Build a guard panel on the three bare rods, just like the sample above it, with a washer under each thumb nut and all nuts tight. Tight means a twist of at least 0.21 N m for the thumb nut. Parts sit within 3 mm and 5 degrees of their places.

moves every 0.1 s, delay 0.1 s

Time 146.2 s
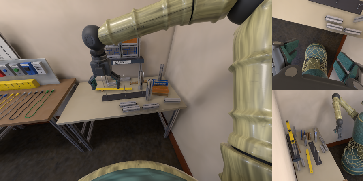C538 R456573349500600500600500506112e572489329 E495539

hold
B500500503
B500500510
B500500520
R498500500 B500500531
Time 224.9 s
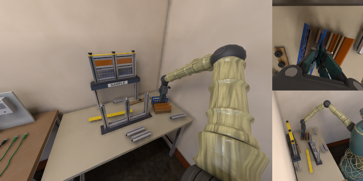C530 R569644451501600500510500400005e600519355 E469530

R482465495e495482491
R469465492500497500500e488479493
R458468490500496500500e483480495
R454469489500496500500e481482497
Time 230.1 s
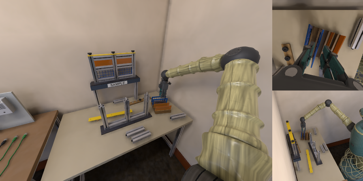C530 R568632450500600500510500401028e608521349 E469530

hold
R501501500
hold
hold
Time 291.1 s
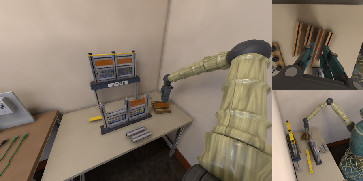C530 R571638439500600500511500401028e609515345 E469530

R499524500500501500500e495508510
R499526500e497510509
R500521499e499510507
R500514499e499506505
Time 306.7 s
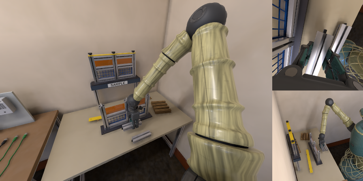C530 R491643371500600500538500408038e558488347 E469530

R473451506e509489486
R471451506e504489486
R470451505e502491488
R471452505e499491489
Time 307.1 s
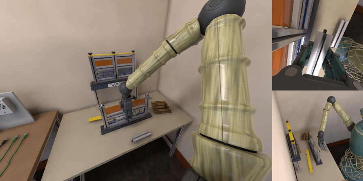C530 R479622373500600500538500408038e562484341 E469530

R471454506e496492491
R470455506e493492492
R472458505
R478468504e498501502
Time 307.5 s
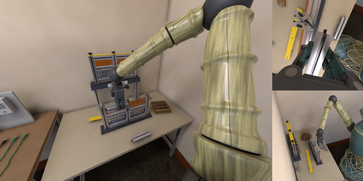C530 R466601376500600500538500408038e560480337 E469530

R486480503e505508509
R493490502e506507508
R497496500500500501500
hold
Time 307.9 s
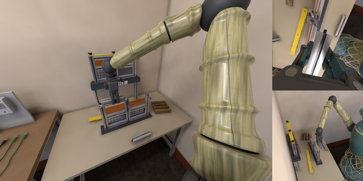C530 R459592378500600500538500408038e560481338 E469530

hold
hold
R501499500
R501499500
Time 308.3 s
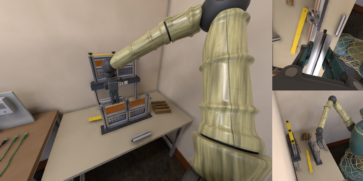C530 R459592378500600500538500408038e561481339 E469530

R501499500
hold
hold
hold
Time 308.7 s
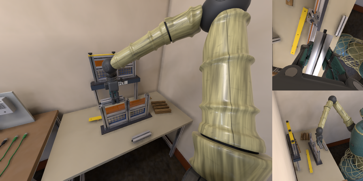C530 R460592378500600500538500408038e561481339 E469530

R500504509
R500510519
R500514525
R499514526
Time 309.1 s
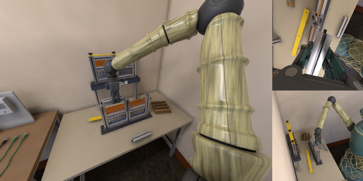C530 R460595383500600500538500408038e560483341 E469530

R499512517
R500510508
R500508502
R500508500e495500501
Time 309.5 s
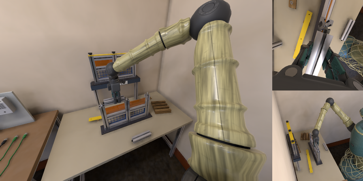C530 R460601390500600500538500408038e558488347 E469530

R500510499
R500511499
R500512500
R499512500
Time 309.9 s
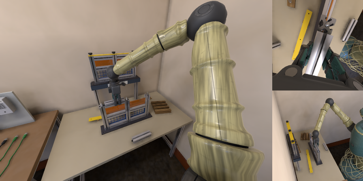C530 R460606390500600500538500408038e556488348 E469530

R499511499
R500510499
hold
R500501500
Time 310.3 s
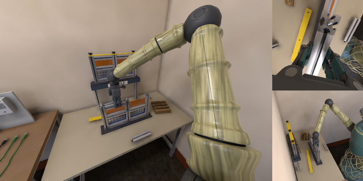C530 R460611390500600500538500408038e555490350 E469530

hold
hold
R500501499500500500516
hold
hold
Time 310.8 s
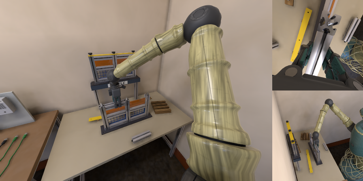C530 R460611390500600500538500408043e555490350 E469530

hold
R500494500
R500483500
R503474495e510490488
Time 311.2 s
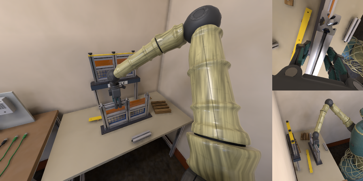C530 R460610390500600500538500408054e555490350 E469530

R509470487500500500504e517487483
R517475476500500500503e525487480
R525489467e529489480
R531502463e530492481
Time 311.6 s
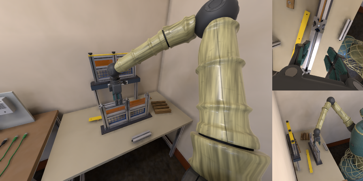C530 R464599385499600500538501408057e563485343 E469530

R533510463e530495482
R535517466499500499503e528498486
R535525473e524502492
R533533480499500500504e518505498
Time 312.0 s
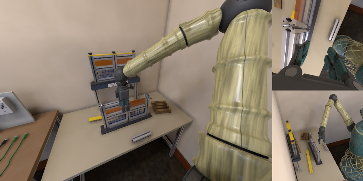C530 R478602369500600500538501408057e575483335 E469530

R530538487e512507503
R528540491e507508507
R527542493500500499500e503510510
R527543494e500510511
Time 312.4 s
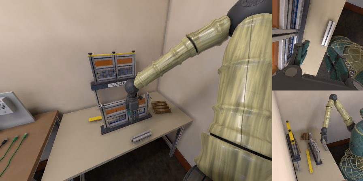C530 R491619362499600500538500408061e582486335 E469530

R527543495e497509512
R526541495500500500503
R525539494
R521532496
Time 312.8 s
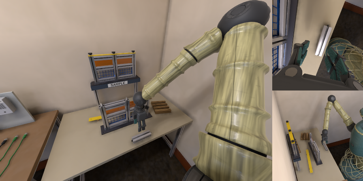C530 R503638359500600499538499408063e582490341 E469530

R515522497501500499500
R508512497
R503505498
hold
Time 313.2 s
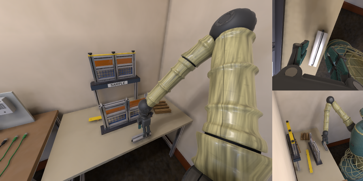C530 R510648357500600500538500408064e579493345 E469530

hold
hold
R499499500
R499499500
R498499500
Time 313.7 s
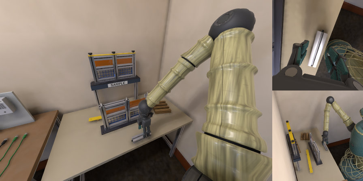C530 R510649357500600500538500408064e579493345 E469530

R498499500
hold
hold
R501510499
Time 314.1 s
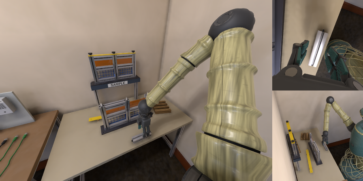C530 R510648358500600500538500408064e579493345 E469530

R502520499
R502527499e480511517
R501528500e478512519
R500523499e482511516
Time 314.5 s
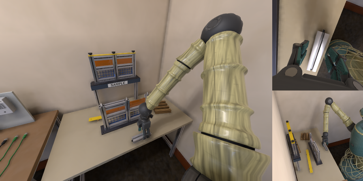C530 R510654357500600500538500408064e573496350 E469530

R500516499e488509511
R500508499e495505505
Re499501501
R499499500
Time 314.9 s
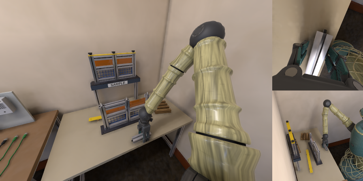C530 R510663357500600500538500408064e568500356 E469530

R499499500500500500463
hold
hold
hold
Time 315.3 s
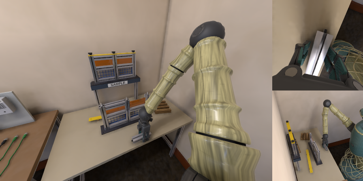C530 R510663357500600500538500408046e568500356 E469530

hold
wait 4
R501500500
hold
R501500499
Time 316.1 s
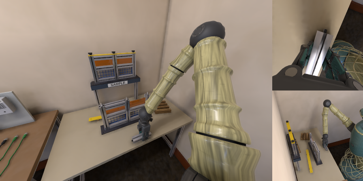C530 R510663357500600500538500408038e568500356 E469530

hold
hold
hold
R499488501
R499475504
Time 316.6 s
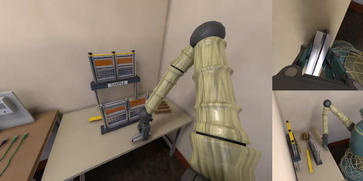C530 R511663357500600500538500408038e568500355 E469530

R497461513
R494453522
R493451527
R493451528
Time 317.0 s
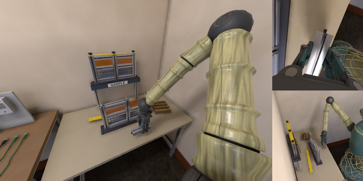C530 R509646364500600500538500408038e579494346 E469530

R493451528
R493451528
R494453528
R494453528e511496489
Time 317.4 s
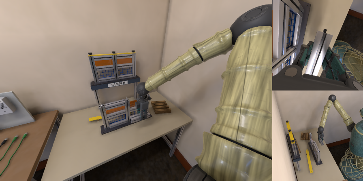C530 R507627375500600500538500408038e592493337 E469530

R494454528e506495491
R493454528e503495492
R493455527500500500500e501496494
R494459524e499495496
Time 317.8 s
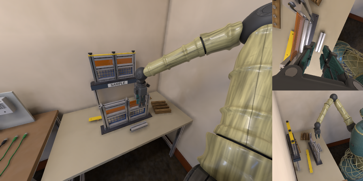C530 R505604389500600500538500408027e596491333 E469530

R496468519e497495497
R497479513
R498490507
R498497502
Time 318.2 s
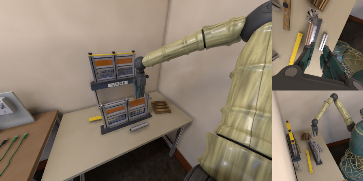C530 R503592396500600500539500408027e595490331 E469530

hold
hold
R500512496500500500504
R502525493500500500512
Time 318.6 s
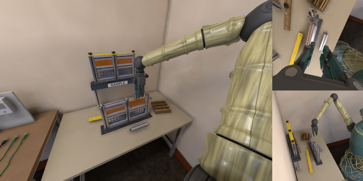C530 R503592396500600500539500408028e594489332 E469530

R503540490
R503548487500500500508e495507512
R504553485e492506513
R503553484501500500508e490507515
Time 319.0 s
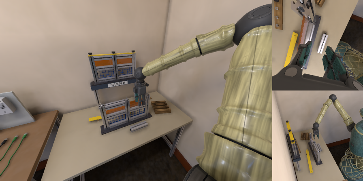C530 R504611391500600500539499408046e593492336 E469530

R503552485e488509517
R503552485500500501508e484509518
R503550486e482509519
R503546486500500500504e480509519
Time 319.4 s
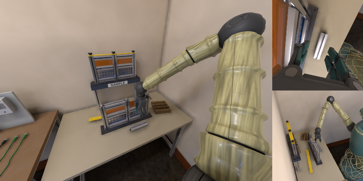C530 R506634385500600500538500408061e587496343 E469530

R502535490e483508515
R501524493e488506510
R501511496e495502504
Re499500501
